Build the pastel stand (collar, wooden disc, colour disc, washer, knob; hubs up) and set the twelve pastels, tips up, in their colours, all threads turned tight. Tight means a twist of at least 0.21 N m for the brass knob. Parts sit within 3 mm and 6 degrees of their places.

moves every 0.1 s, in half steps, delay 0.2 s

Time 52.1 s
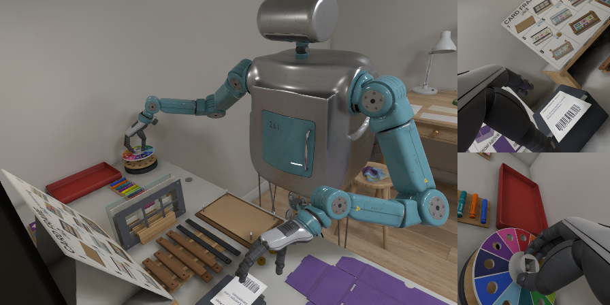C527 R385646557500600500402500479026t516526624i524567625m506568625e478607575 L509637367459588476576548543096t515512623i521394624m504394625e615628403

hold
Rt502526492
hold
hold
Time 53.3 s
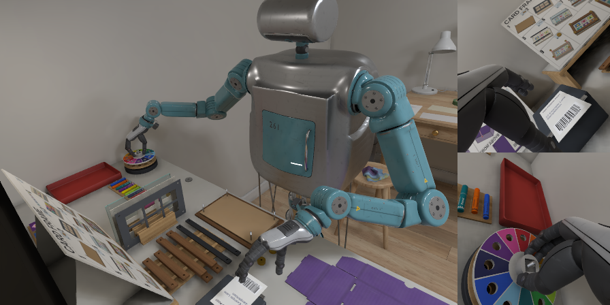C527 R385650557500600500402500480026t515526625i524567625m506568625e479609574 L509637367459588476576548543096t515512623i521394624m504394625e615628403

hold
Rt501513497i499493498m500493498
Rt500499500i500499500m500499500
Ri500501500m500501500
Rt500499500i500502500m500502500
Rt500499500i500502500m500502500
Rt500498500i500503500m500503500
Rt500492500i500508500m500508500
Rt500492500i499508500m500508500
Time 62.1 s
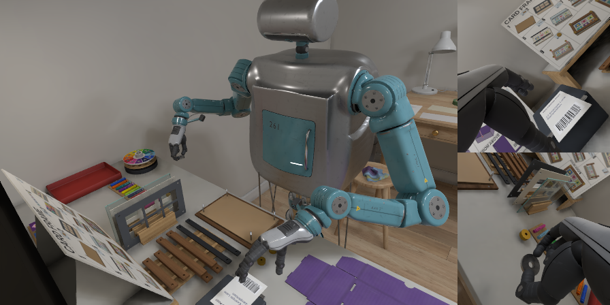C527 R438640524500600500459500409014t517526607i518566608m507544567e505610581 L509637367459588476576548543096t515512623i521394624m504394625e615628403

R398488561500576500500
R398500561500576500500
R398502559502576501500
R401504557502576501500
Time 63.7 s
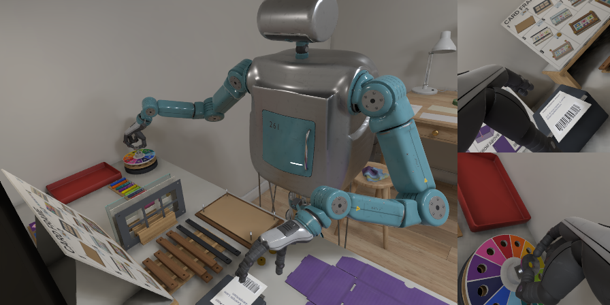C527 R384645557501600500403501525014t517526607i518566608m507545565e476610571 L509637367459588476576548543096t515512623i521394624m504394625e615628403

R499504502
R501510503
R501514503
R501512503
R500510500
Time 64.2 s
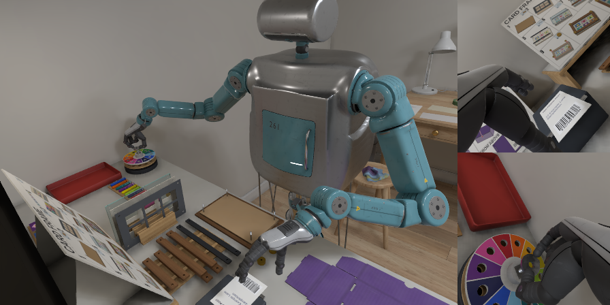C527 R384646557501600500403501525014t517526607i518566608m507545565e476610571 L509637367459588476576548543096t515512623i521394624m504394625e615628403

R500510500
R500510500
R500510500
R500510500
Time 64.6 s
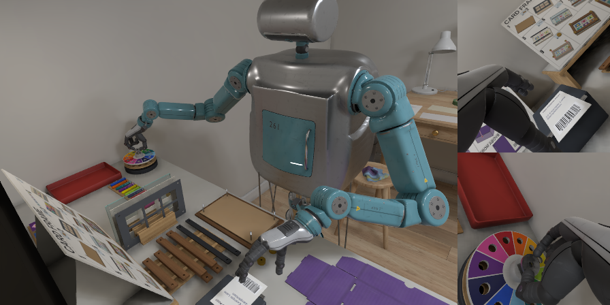C527 R384648558501600500403501525014t517526607i518566608m507545565e477610571 L509637367459588476576548543096t515512623i521394624m504394625e615628403

hold
hold
R500504500
R500510500t499503498i501495499
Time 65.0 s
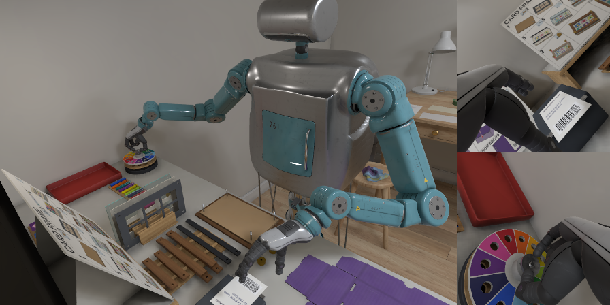C527 R384649558501600500403501525014t517526607i518566608m507545565e477611571 L509637367459588476576548543096t515512623i521394624m504394625e615628403

R500512500
R500508500
R498504499
hold
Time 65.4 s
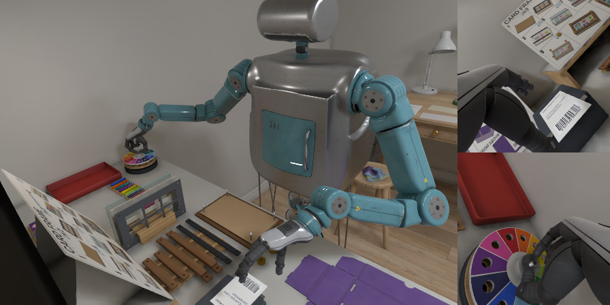C527 R384651558501600500403501525014t517526607i518566609m507545565e477611570 L509637367459588476576548543096t515512623i521394624m504394625e615628403

hold
Ri500496498
Rt500501499i500499499
Rt500499500i500501500
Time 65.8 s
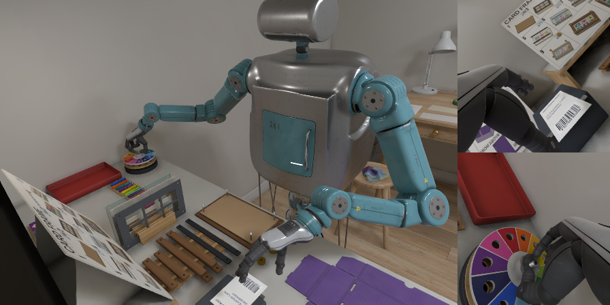C527 R384651558501600500403501525014t517526607i518566609m507545565e477612570 L509637367459588476576548543096t515512623i521394624m504394625e615628403

Rt500498500
Rt500497500i500503500
Rt500497500i500503500
Rt499495500i499507500m500500502
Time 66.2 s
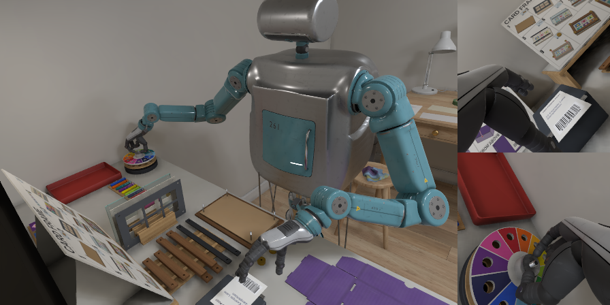C527 R384651558501600500403501525016t517524607i518566609m507545565e477612570 L509637367459588476576548543096t515512623i521394624m504394625e615628403

Rt499495500i499507500m500499505
Ri499505499m500500506
Rt500499499m500500506
R500496500m500500505
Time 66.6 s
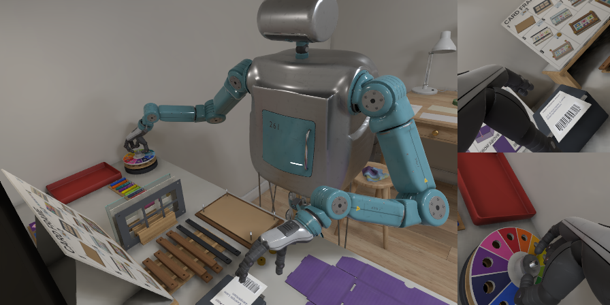C527 R384651558501600500403501525025t516519607i517574609m507544568e477612570 L509637367459588476576548543096t515512623i521394624m504394625e615628403

R500478500
R500462500
R502470501
hold
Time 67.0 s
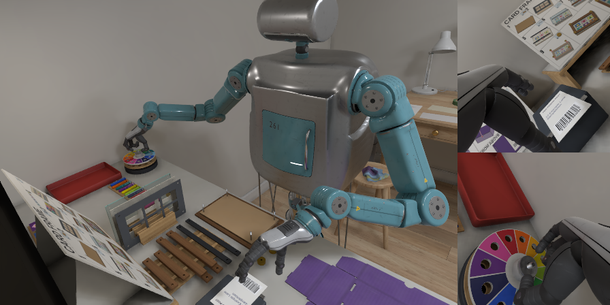C527 R384648558501600500403501525026t516518606i517575608m507544574e477611570 L509637367459588476576548543096t515512623i521394624m504394625e615628403

R500500500
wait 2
Rt500500501i500501502m500500501
Rt503496508i500507510m499500512
Rt501487516i502519517m498514535
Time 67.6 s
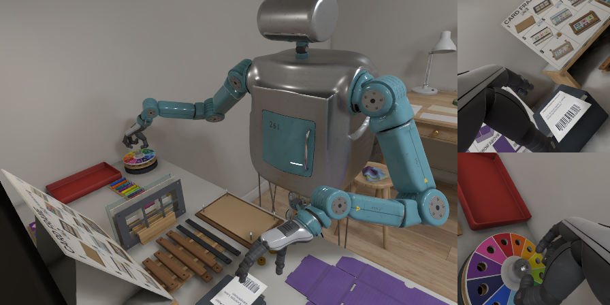C527 R384646558501600500403501525026t516519606i516575608m507544574e476610571 L509637367459588476576548543096t515512623i521394624m504394625e615628403

Rt499476515i504526513m499537546
Rt500474508i506521505m501558536
Rt499483502i506510501m502542518
Rt499492500i504504500m501526502
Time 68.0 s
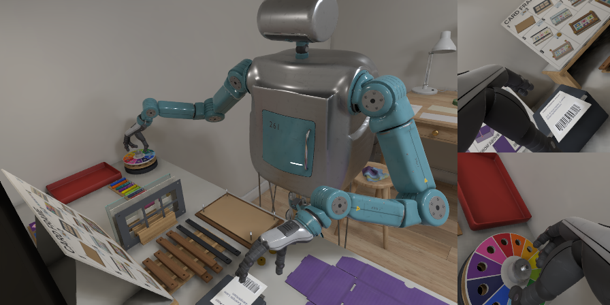C527 R384646558501600500403501525067t517501623i519599625m505566617e476610571 L509637367459588476576548543096t515512623i521394624m504394625e615628403

Rt498497499m500512499
Rm500508499
Rt499500500
R506486494500496500500t500508502i500491501m500492500
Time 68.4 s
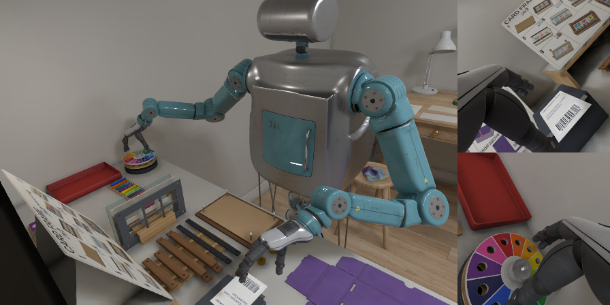C527 R384646558501600500403501525096t516487623i524606624m506604625e476610571 L509637367459588476576548543096t515512623i521394624m504394625e615628403

R514464481500486500500t500513502i500485501m500488500
R527444460500472500500t500512501i500486501m500488500
R542430440500456500500t500511500i500488500m500488500
R554438418500442500500t500510499i500488500m500488500e514484523
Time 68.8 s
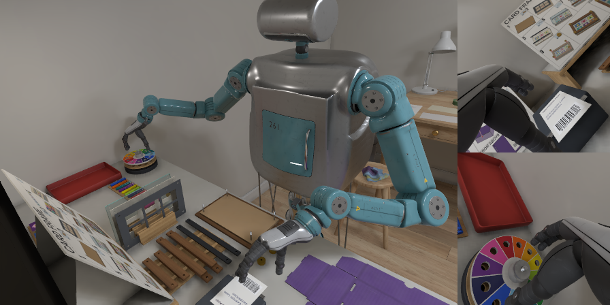C527 R386641555501600500402501518083t516497625i524594625m506597625e477609572 L509637367459588476576548543096t515512623i521394624m504394625e615628403

R565458403500432500500t500510500i500489500m500488500
R573478393498424499500t500511500i500495500m500490500
R576492389499420497500t500504500i500496500m500495500
R575500391499420497500t500503500m500497500
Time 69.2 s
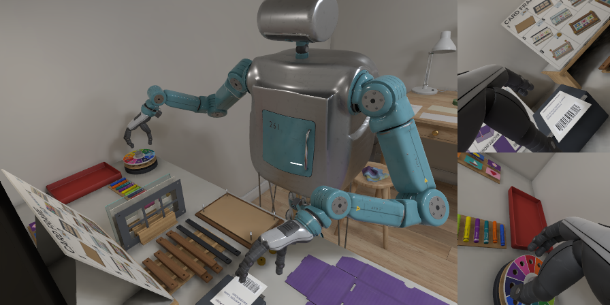C527 R397630537500600501403500476056t515510624i524580625m506582625e480607576 L509637367459588476576548543096t515512623i521394624m504394625e615628403

R575502393498420499500t500503500
R573508393498422499500i500498500m500497500
R570518394498424499500t500501500i500499500m500499500
R562538408499434497500t500502500i500499500m500498500
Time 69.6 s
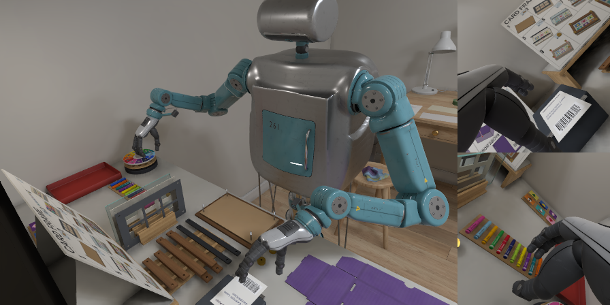C527 R413630515499600501432500427048t515515625i524578625m506578625e480606577 L509637367459588476576548543096t515512623i521394624m504394625e615628403

R550560427499448497500t500501500i500501500m500501500
R535574448498466499500
R523574465498478499500
R515566479498488499500
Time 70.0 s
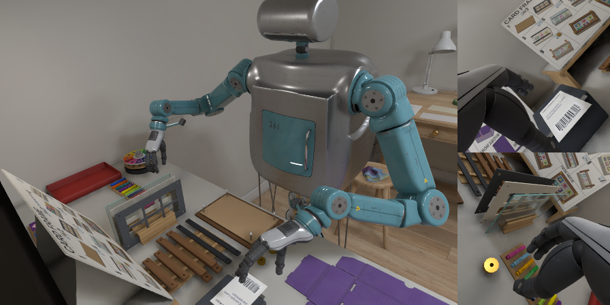C527 R424639497500600501468501405045t516517625i524577625m506577625e474605575 L509637367459588476576548543096t515512623i521394624m504394625e615628404

R507554490500494500500
R503536497
R501516498
hold
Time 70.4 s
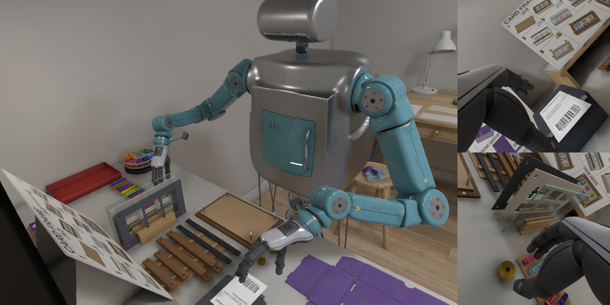C527 R427652493500600501476500403046t516517625i524578625m506578625e475608572 L509637367459588476576548543096t515512623i521394624m504394625e615628403

hold
hold
R509514499
R515528498
R515534498
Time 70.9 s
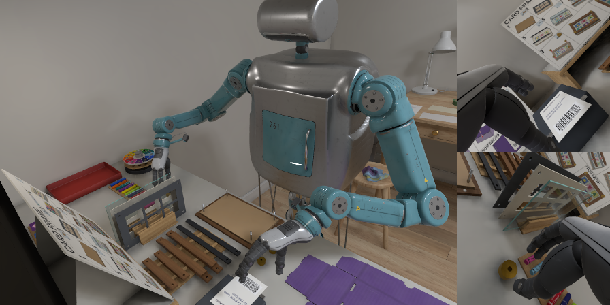C527 R427653493500600500476500403046t516517625i524578625m506578625e476609571 L509637367459588476576548543096t515512623i521394624m504394625e615628403

R509532499
R504530499
R503526499
R500522500
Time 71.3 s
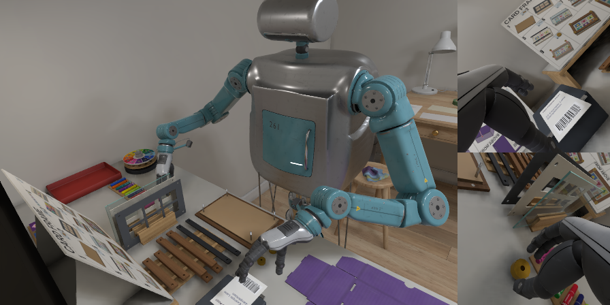C527 R430660492500600500476500403046t516517625i524578625m506578625e479611571 L509637367459588476576548543096t515512623i521394624m504394625e615628403

R500516500
R500508500
hold
hold
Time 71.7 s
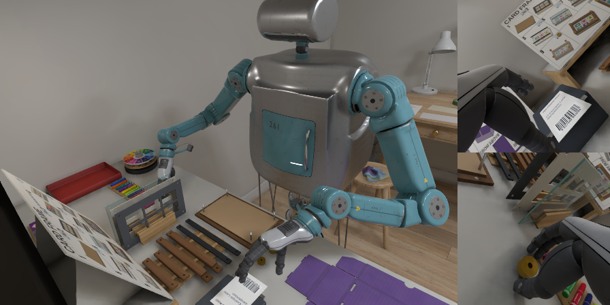C527 R430664492500600500476500403046t516517625i524578625m506578625e480613570 L509637367459588476576548543096t515512623i521394624m504394625e615628403

R500500500t500503500i500497500m500497500
Rt500505500i500495500m500495500
Ri500495500m500495500
Rt500505500i500495500m500495500
Rt499504500i500495500m500495500
Rt499504500i500495500m500495500
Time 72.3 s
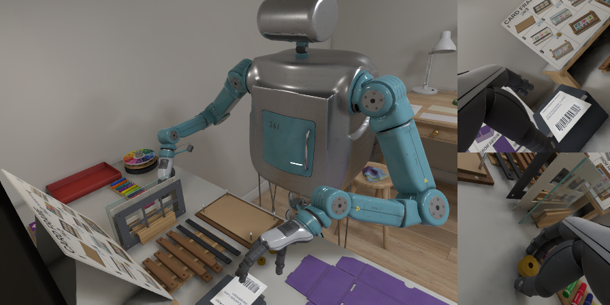C527 R430664492500600500476500403038t516520625i524573625m506573625e480613570 L509637367459588476576548543096t515512623i521394624m504394625e615628403

Rt500505500i500495500m500495500
Rt500505500i500495500m500495500
Rt500501500i500495500m500495500
Rt500506499i500497499m500498499
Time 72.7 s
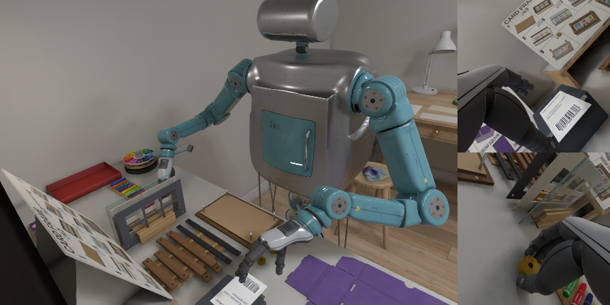C527 R430664492500600500476500403028t515525625i524567626m506567625e480613570 L509637367459588476576548543096t515512623i521394624m504394625e615628403

Rt501516496i499494498m500494497
Rt503526491i498490496m500490495
R500496500t503527490i498488496m500488495
R497476503t503527491i498487496m500487495
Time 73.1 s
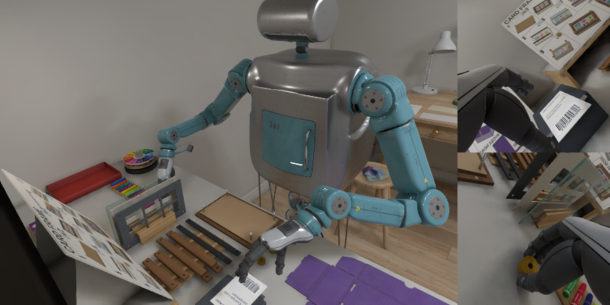C527 R430664492500600500476500403024t515526625i524565625m506566625e480613570 L509637367459588476576548543096t515512623i521394624m504394625e615628403

R492456512t502526491i498486496
R474450538m499487495
R452456567
R436462585
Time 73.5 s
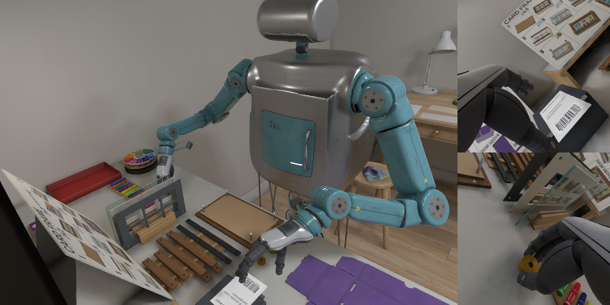C527 R429660493500600500476500403023t515528624i524565625m507566625e479611572 L509637367459588476576548543096t515512623i521394624m504394625e615628403

R432464592
R429464595
R428464597
R428464597
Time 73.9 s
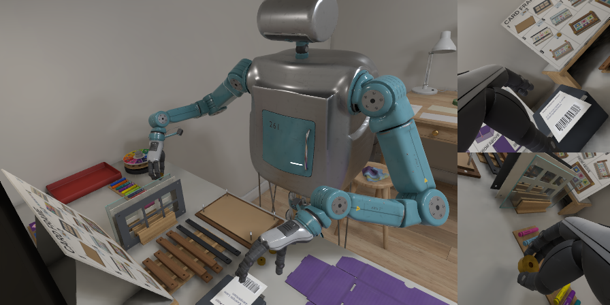C527 R418651510500600500476500403023t515528624i524565625m506565625e477604577 L509637367459588476576548543096t515512623i521394624m504394625e615628403

R431466596500502500500
R432466592
R436468587
R442474580
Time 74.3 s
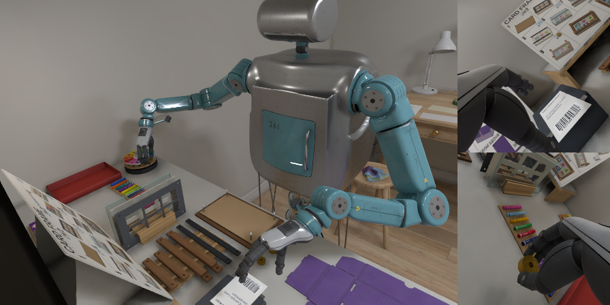C527 R403644530500600499476499403023t515528624i524565625m506565625e472598578 L509637367459588476576548543096t515512623i521394624m504394625e615628403

R448480572
R454488561
R461496553
R471508541
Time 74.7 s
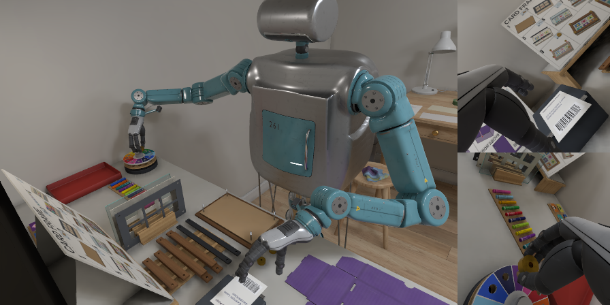C527 R391638547500600499475499403023t515528624i524565625m506565625e464591575 L509637367459588476576548543096t515512623i521394624m504394625e615628403

R481516528
R490512512502502501500
R497504503
R499500502502500501500
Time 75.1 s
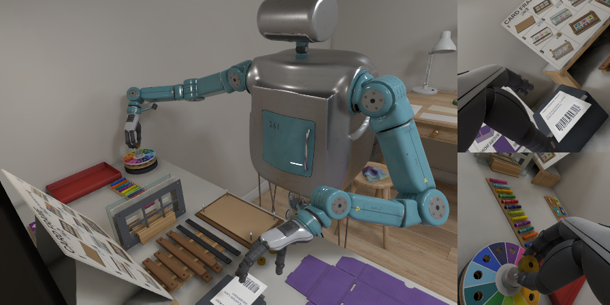C527 R385639556500600499475499403023t515528624i524565625m506565625e456586570 L509637367459588476576548543096t515512623i521394624m504394625e615628403

R500500500
hold
hold
R500500500e499516491
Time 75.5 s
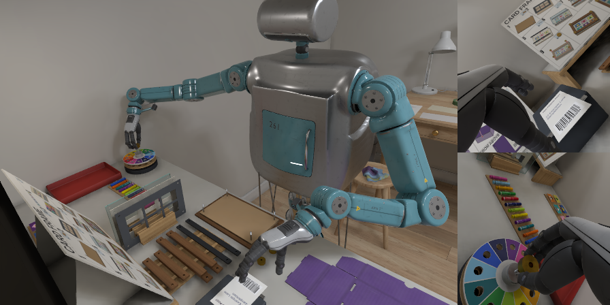C527 R384640557500600500475500403023t515528624i524565625m506565625e456585570 L509637367459588476576548543096t515512623i521394624m504394625e615628403

Re497528482
Re496532478
Re494526477
Re493524475
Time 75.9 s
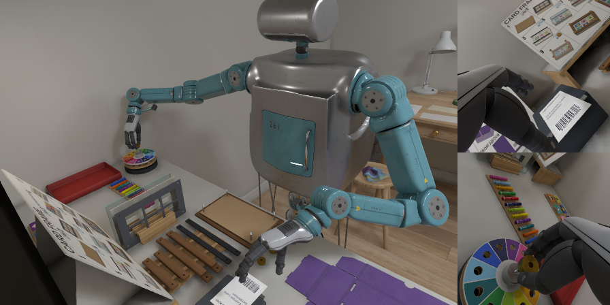C527 R384640557500600500475500403023t515528624i524565625m506565625e456588568 L509637367459588476576548543096t515512623i521394624m504394625e615628403

Re492522472
hold
hold
hold
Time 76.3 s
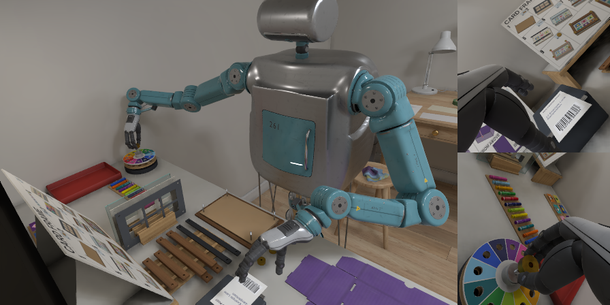C527 R384640557500600500475500403023t515528624i524565625m506565625e454594563 L509637367459588476576548543096t515512623i521394624m504394625e615628403

R501504503
R503510505
R503512503
R501510503
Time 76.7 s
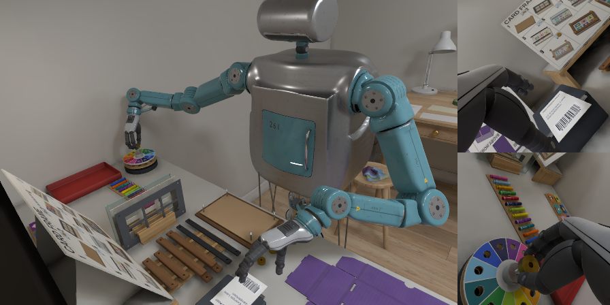C527 R384640557500600500475500403023t515528624i524565625m506565625e454594562 L509637367459588476576548543096t515512623i521394624m504394625e615628403

R500510500
R500508500
R500508500
R500506500
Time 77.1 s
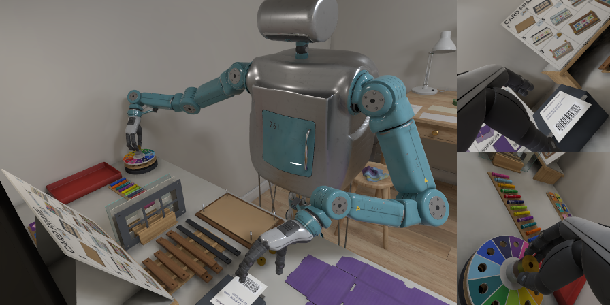C527 R385643557500600500475500403023t515528624i524565625m506565625e454595562 L509637367459588476576548543096t515512623i521394624m504394625e615628403

R500504500t504526491
hold
hold
R500500500500516500500t503528490i498485495m500486494e515524500
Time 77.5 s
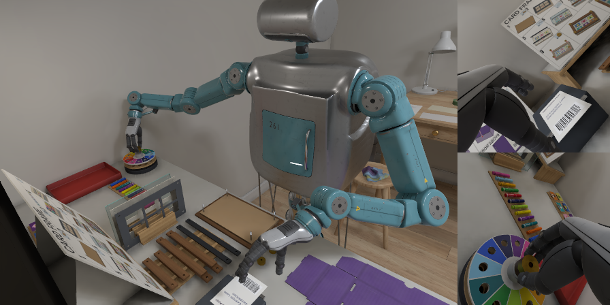C527 R385644557500600500475500403023t515528624i524565625m506565625e454595562 L509637367459588476576548543096t515512623i521394624m504394625e615628403

R500502500500536500500t503530489i497484495m500485494
R500502500500558500500
R500500500500574500500t504531488
R500502500500592500500
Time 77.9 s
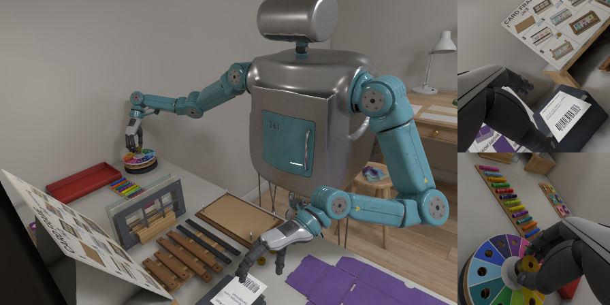C527 R385644557500600500459500409022t515528624i524565625m506565625e457600562 L509637367459588476576548543096t515512623i521394624m504394625e615628403

R500502500500604500500
R502500501500608500500e551566463
R500500500500608500500
R500502500500608500500
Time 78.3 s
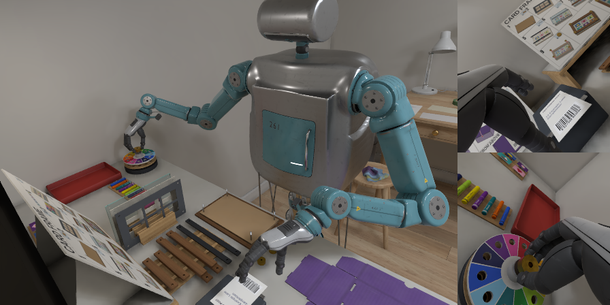C527 R385644557500600501411501455022t516528624i523566626m507565625e471614561 L509637367459588476576548543096t515512623i521394624m504394625e615628403

R500502500500608500500
R500502500500608500500
R500500500500610500500
R500500500500610500500
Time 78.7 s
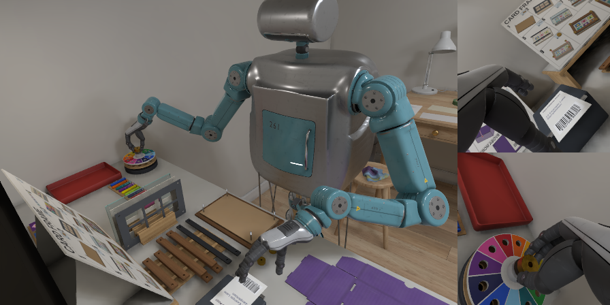C527 R385644557500600500405500530022t516528624i523566626m506565625e475624550 L509637367459588476576548543096t515512623i521394624m504394625e615628403

R500502500502608501500t502530488i498483494
R500500500503608499500
R499500502501610498500
R497500501500610500500
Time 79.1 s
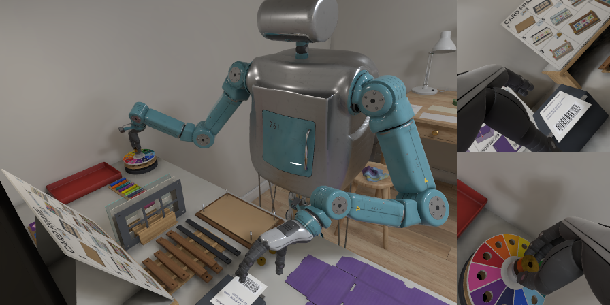C527 R385644557499600500453500589022t516528624i524565625m507565625e467623535 L509637367459588476576548543096t515512623i521394624m504394625e615628403

R499500502500604500500
R499500502502588501500
R499500502500572500500
R499500502500562500500
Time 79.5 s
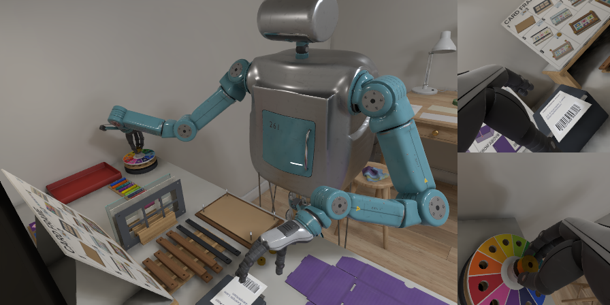C527 R384644557500600500527500596022t515527624i524565625m507565625e451610524 L509637367459588476576548543096t515512623i521394624m504394625e615628404

R501500503500548500500
R501500503500526500500
hold
hold
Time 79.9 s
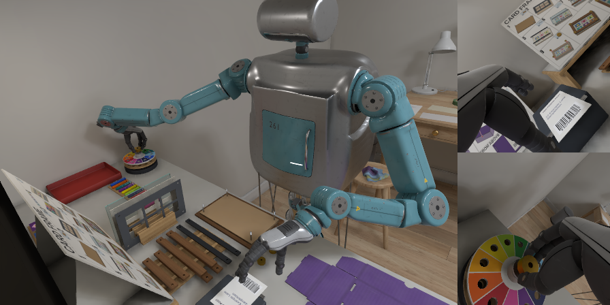C527 R384644557500600500563500578022t514527624i524565625m507565625e441592525 L509637367459588476576548543096t515512623i521394624m504394625e615628403

hold
R497500501500496500500t502518495i499491497m499492497
R495500503500490500500t500502500i500499500m500499500
R495500503500480500500t500499500i500501500m500501500
R496502501500468500500t500499500i500502500m501501500
